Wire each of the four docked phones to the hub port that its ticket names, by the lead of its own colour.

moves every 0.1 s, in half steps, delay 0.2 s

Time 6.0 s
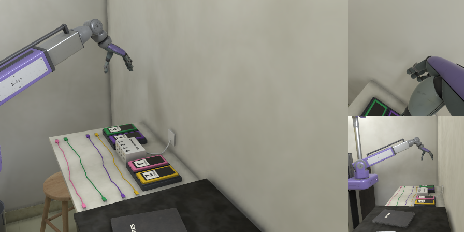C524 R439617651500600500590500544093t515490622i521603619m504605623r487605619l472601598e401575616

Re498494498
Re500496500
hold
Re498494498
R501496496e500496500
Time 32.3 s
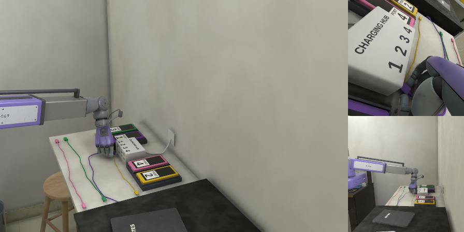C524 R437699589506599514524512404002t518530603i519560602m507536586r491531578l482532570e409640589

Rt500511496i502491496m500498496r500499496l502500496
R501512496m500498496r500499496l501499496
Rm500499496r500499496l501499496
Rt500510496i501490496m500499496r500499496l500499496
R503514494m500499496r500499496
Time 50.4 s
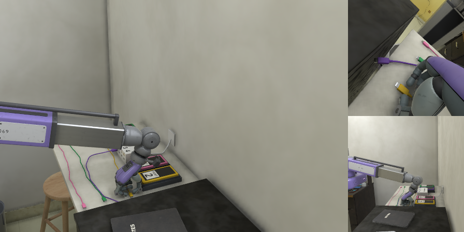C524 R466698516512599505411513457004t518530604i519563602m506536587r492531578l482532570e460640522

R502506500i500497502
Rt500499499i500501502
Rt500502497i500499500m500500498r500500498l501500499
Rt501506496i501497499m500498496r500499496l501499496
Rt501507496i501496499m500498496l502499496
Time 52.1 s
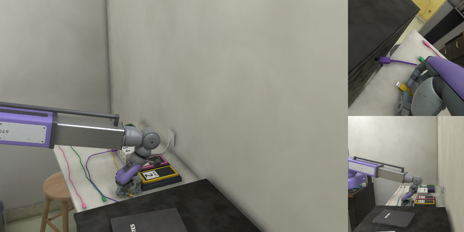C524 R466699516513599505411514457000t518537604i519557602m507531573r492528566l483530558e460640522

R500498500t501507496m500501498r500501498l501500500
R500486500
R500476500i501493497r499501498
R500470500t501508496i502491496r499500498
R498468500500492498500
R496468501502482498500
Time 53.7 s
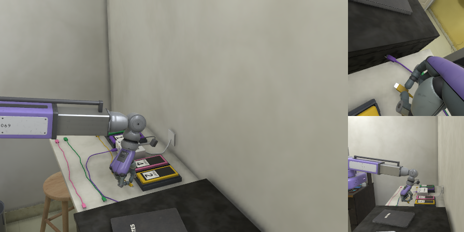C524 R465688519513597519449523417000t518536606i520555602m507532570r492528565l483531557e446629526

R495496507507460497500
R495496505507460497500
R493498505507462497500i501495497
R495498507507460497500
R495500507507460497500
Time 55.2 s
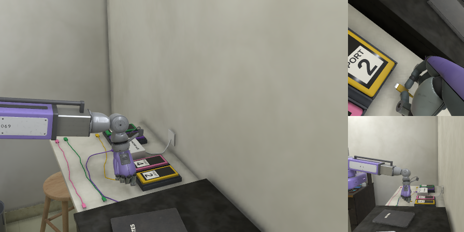C524 R463690527488593535539537416000t518537605i520556602m507532570r492528565l483531557e432628522

hold
hold
hold
R502498500506504503500
R504498501509506507500
hold
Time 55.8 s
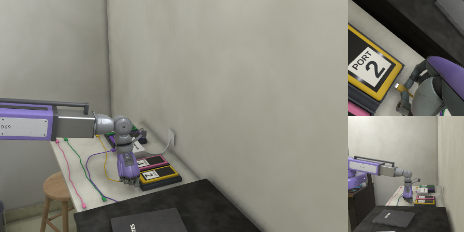C524 R466692529487593535540537416000t518537605i520556602m507532570r492528565l483531557e435630524

R502498498504502503500
hold
hold
R498498498
hold
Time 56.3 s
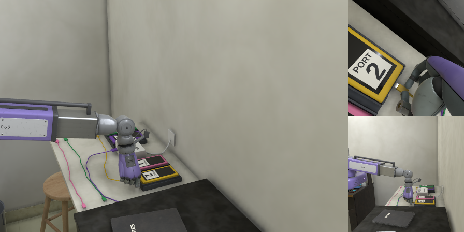C524 R467692529485591540536542417000t518537605i520556602m507532570r492528565l483531557e437630522

hold
R498500498
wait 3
R500498500
R502498500
R504498501
R504498501
hold
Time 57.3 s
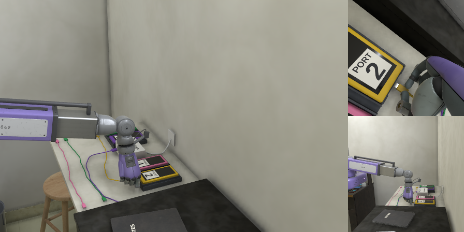C524 R467692529485591540536542417000t518537605i520556602m507532570r492528565l483531557e437630522

R504500501
R506500501
R506500503
Rt500506497i501494497
Rt500505499
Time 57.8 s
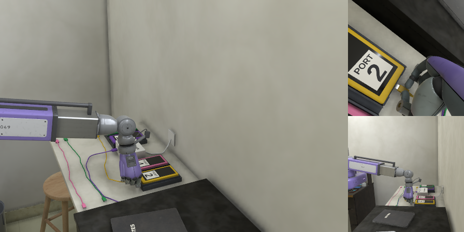C524 R468692529485591540536542417000t518541602i520554601m507532570r492528565l483531557e438630522

hold
Rt500506498i500494497
hold
R498498498498502500500l500500501
R496498497490506496500t501500499i499499499m500501505r500500503l500500502
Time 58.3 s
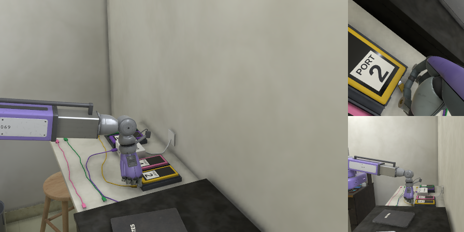C524 R468692530485591540536542417000t518543602i521553601m507532570r492528565l483531557e438630523

R494500499485510496500t500492501i497508502m500502509r499502510l500501508
R494500499481514495500t499488501i497513503m499502513r500502509l499502512
R494500499479514495500t499489502i497512503m499502511l499502511
R494500499479514495500t500493502m499503508r500501503
R494500499479514495500t501497501i499502501r499501503l500501504
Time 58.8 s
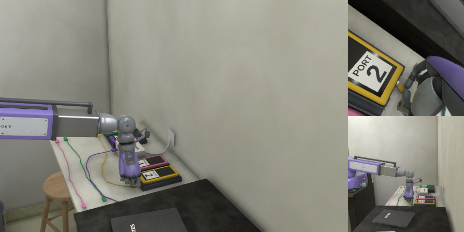C524 R467692529490594532532534411000t517537603i520559603m507534578r492530572l483531563e437631527

R496500497480514497500i499500500m500501502r499501503l501500502
R496500499482510497500
R496500499488506498500
hold
hold
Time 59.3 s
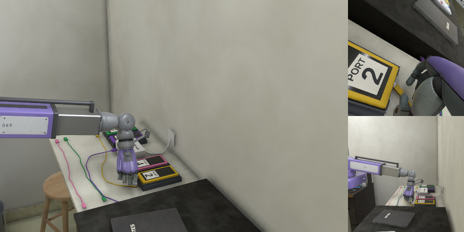C524 R467692529496598517523517404006t518530604i518565605m506536586r491531578l481532570e436634536

R500498498
hold
hold
R500498498
hold
R500498500
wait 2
R503514496
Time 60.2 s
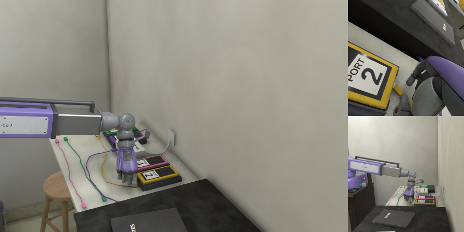C524 R467693528497599513521514403005t518530604i518565605m506536586r491532578l482532570e436634537

R505526497
R505528497
R502520498
R500516498
R500512500
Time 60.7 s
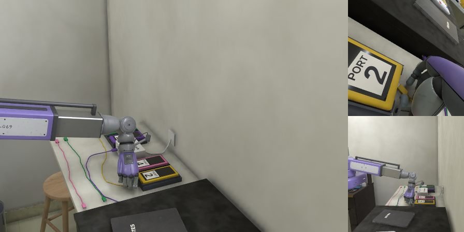C524 R467697528497599513521514403005t518530604i518565605m506536586r491532578l482532570e437637537

R500512500502500500500
Rt499504500i500499502
Rt499505500i500498502
Ri500498502
Rt500504500i500498502
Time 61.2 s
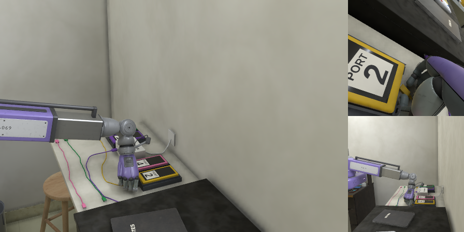C524 R468699528498599513521514403004t518530604i519563602m506536586r491532578l482532570e437639536

Rt500501500i499502503
Rt501501498i500500502m500500499r500499499
Rt501503497i500497500m500498496r500499496l501500497
Rt501506496i501495499l502499496
Rm500498496r500499496
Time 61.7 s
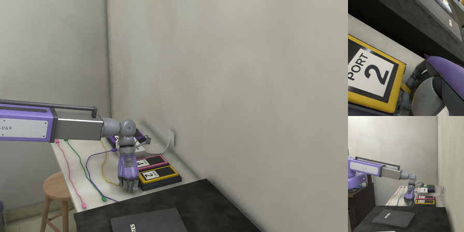C524 R468699528498599514521514403000t517535604i519560602m506536586r491531578l482532570e438639536

R500506502t500507497i501494499m500498496r500499496l502500496
R500506502m500498496r500499496l501499496
Rm500499496r500499496
Rm500499496r500499496l501499496
R500508502m501499496r500499496l501500496
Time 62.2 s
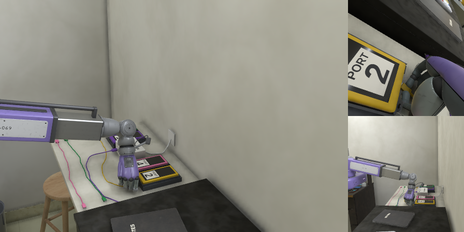C524 R468699528498599514521514403000t518536603i520558601m506533580r491530573l483531564e438640537

Rm501499496r500499496
Rm500499496r500499496l501500498
Rr500500496l500501498
Rm500500497r500500496
hold
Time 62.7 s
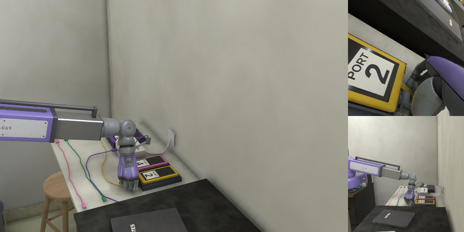C524 R468699528498599514521514403000t518537603i519558601m507531574r492528568l483530559e438639537

hold
R498498502i501494498m500501498r500500497
R498488500
R496482499502498500500
R496480497506494501500t501508496i501492497
R495482495514488502500
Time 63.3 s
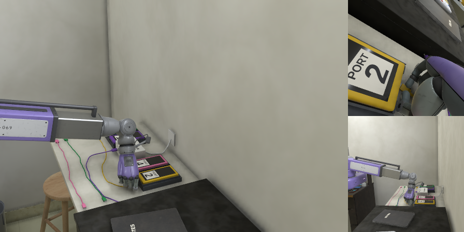C524 R467698528497599514521514403000t518537604i520558602m507532570r492528564l483531557e437639537

R495486495522482503500
R495486495526478502500
R499484496526476504500
R503486496520480503500
R504488499514486502500
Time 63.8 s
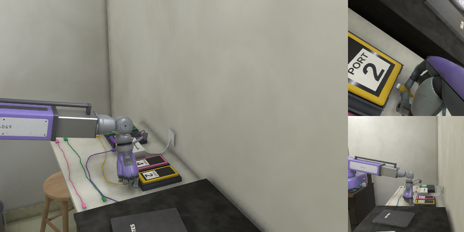C524 R466694528492596528533529410000t518536605i519557603m507532570r492528564l483531557e435633529

R502494500508494501500
R500496500
hold
hold
hold
hold
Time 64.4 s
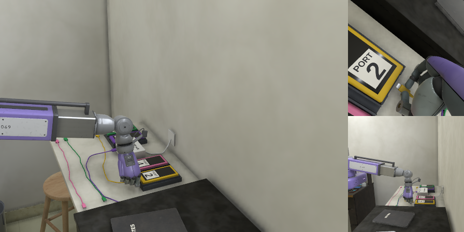C524 R467692529488593536540538416000t518536605i519557603m507532570r492528564l483531557e435630523

hold
R498500498
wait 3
R502500502504496503500
R506500503508492503500
R508498503
R506498501t500509494i501493496
R504498501500498500500
hold
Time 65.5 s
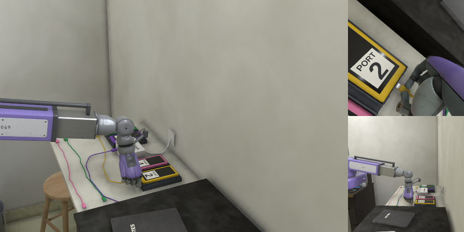C524 R468692529485591538542541419000t518536605i519557603m507532570r492528564l483531557e437631522

R502498500500500500500
hold
R502500500
R502500500
hold
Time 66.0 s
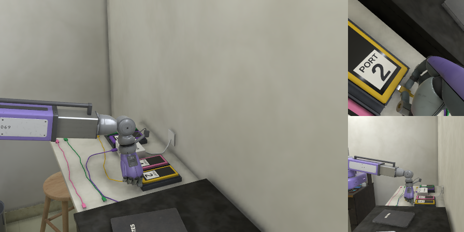C524 R468692530485591538543541419000t517536605i519556602m507532570r492528564l483531557e438631523

hold
R500498498
hold
hold
hold
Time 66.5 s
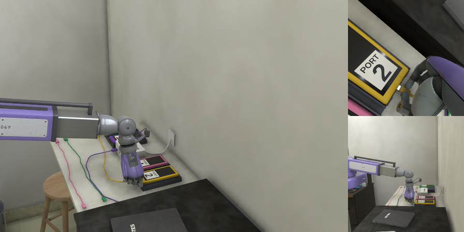C524 R469692530485591538543541419000t517536605i519556602m507532570r492528564l483531557e438631523

R496498497
R493498495
R493498495499504496500
R494498497498506489500
R496496497496508485500
R496496497496508487500
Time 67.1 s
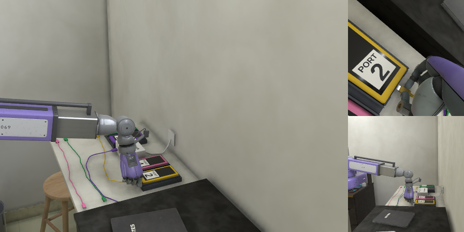C524 R468692529486592538542540419000t517536605i519556602m507532570r492528564l483531557e437631523

R498496498497506491500
hold
R498500498
hold
hold
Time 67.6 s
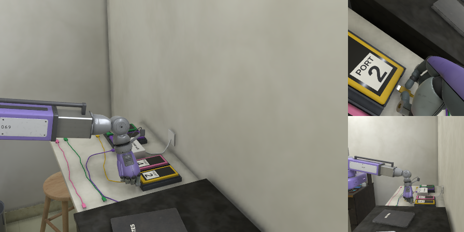C524 R468692529496593536541534416000t517536605i519556602m507532570r492528564l483531557e432631524

R498498498503500496500
R498498500507500491500
R498500500510502489500
R498500498510502489500
hold
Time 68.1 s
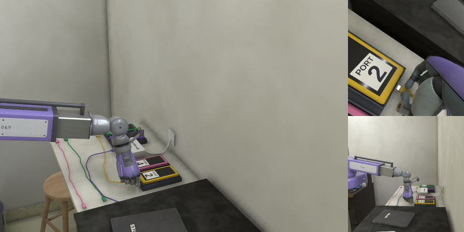C524 R468692529498593537542535416000t517536605i519556602m507532570r492528564l483531557e431631523

hold
R500498500
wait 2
R500498500
R502498500
R504498501
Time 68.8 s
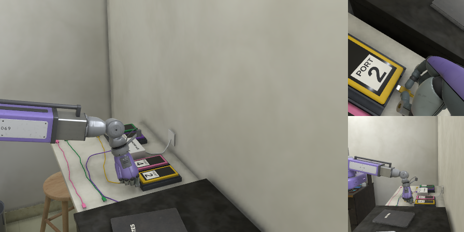C524 R468692529503591542543537417000t517536605i519556602m507532570r492528564l483531557e428632521

hold
R502498500
R502498500
R504498501
hold
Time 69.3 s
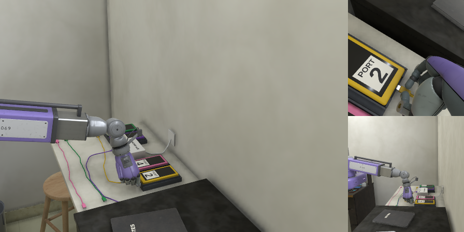C524 R469692530503591542543537417000t517536605i519556602m507532570r492528564l483531557e429632521

R502500500
R502500500
hold
hold
Rt501507495i501495497
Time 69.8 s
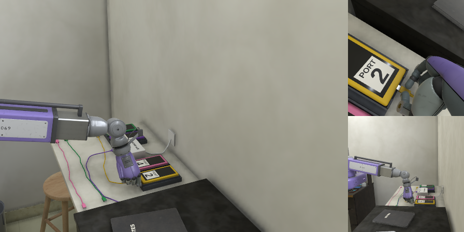C524 R469692530503591542543537417000t517536605i519556602m507532570r492528564l483531557e430632522

Rt500503498i500498499r500500499l501500500
Rt500499500i500501500r500500499l501500500
Rr499500500l500500501
Rt500498500i500501500r499500500l500500501
Ri500502501r499500500
Rt500497500i499503501r500500499
Rt501494501i499507502m500500504r500500503l500500504
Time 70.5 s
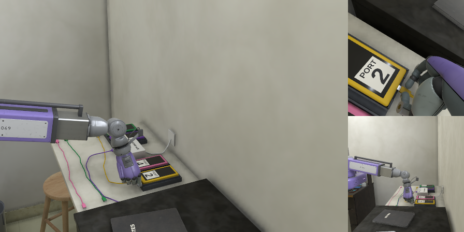C524 R470692530503591542543537417000t517535605i519557602m507532570r492528565l483531557e430632522

Rt501494500i499507502m500500507r500501506l500501505
Rt500497499m499502512l500500505
Ri499503501m499503507l500501508
Rm499503509r500501503l500500505
Rm500502506r500501503
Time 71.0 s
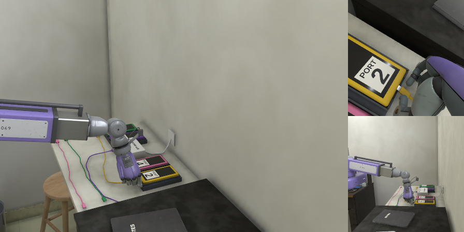C524 R470692530503591542543537417004t518529605i518565605m507533577r491529570l482531561e430632522

Rr500501503l500501502
Rm500501503r500501503l500501502
Rr500501503l500501502
Rr500501503l500501502
Rl500500504
hold
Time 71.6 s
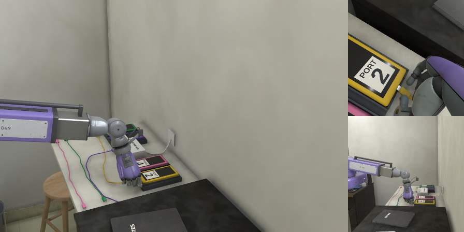C524 R470692530503591542543537417006t517529604i518566605m506536586r492531575l482532567e430632522

hold
R498500500490502500500
R496500499477506502500
R496500501469508503500
R496500501467508505500
R494500501467506505500
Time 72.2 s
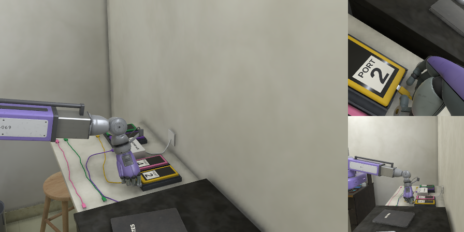C524 R469692530503594533540529413006t517529604i518566605m506536587r492532578l482532571e430632525

R495500503469506503500
R496500501469504503500
R496502501473504504500
R496502501483502503500
R498500500
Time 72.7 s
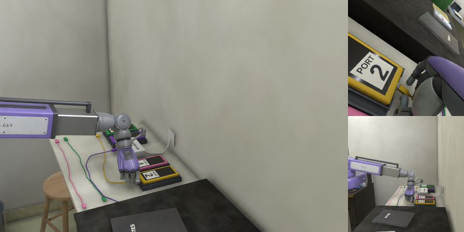C524 R468693530501600505535504407006t517529604i518566605m506536587r492532578l482532571e432635539

hold
hold
R500504498504502490500
R498508498507502483500t500502500i500498500
R498506498504502486500t501505499i501495499
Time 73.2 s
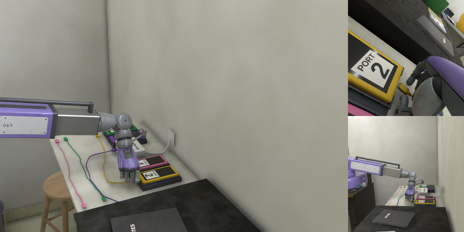C524 R468693530500600500535500406006t517529604i518566605m506536587r492532578l482532571e433637542

hold
R500500500500500498500t500504500i501495499
Ri501495499
hold
Rt500499500i500499500
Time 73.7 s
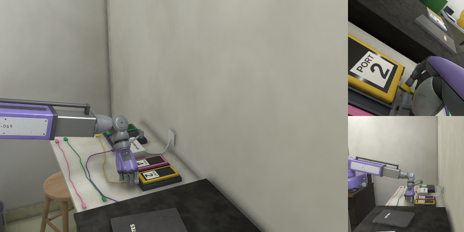C524 R468694530508600503534500406000t518534604i519561604m506536587r492532578l482532571e430639541

Rt501506495i501492495m500499498r500499498l501500498
Rt502515490i503485489m500498496r500499496l502499496
Rt503521486i505481484m500498496
Ri504482486m500498496r500499496l502499496
R500496498499492504500t503521487i505480485m500498496r500499496l502499496
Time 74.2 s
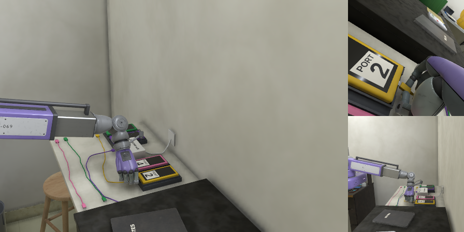C524 R468694530508600503534500406000t518536602i519557603m506535584r492531576l482531568e430639541

R503496496496486510500m500498496r500499496
R503496494496482512500m500499496r500499496l501499496
R503496494496482512500i505480484m500499496r500499496l501500497
R502496498497490508500m500499496r500499496l500500497
R504498501497500504500m500499496r500499496l500500498
